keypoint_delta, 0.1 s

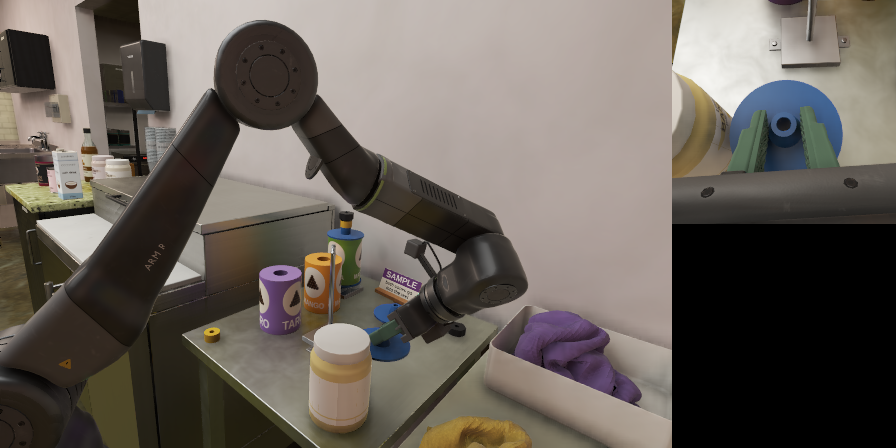R 95 341 566, -55 71 45, 63 0 78, 26. Base. Camera 438, 1 26 97, 100 -4 0

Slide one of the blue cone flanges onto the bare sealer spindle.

R489454511510499514496499493 B500500500
